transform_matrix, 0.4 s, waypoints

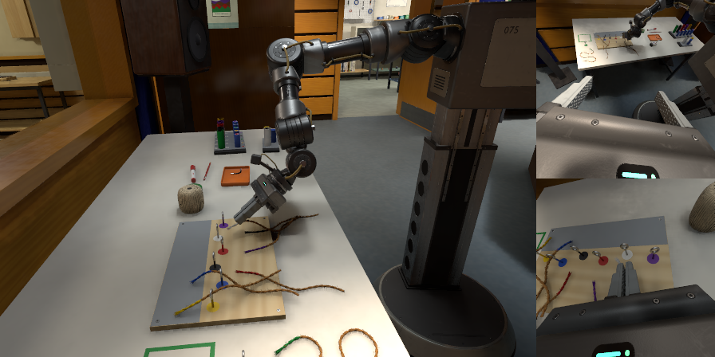R 371 -747 51, 28 -74 -62, -94 -35 0, 3. L 540 60 457, -21 -82 -53, -96 28 -7, 110. Camera 1092 -618 492, -91 -7 -42, -6 100 -2
right matrix: 0.215 -0.936 0.278 0.371 -0.579 -0.352 -0.735 -0.747 0.786 -0.003 -0.618 0.051; gripper: 0.003
left matrix: -0.207 -0.956 -0.206 0.540 -0.497 0.284 -0.820 0.060 0.843 -0.067 -0.534 0.457; gripper: 0.110

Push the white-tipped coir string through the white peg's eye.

right matrix: 0.203 -0.943 0.263 0.363 -0.585 -0.332 -0.740 -0.723 0.785 -0.003 -0.619 0.051; gripper: 0.000
left matrix: -0.207 -0.956 -0.206 0.540 -0.497 0.284 -0.820 0.059 0.843 -0.067 -0.534 0.457
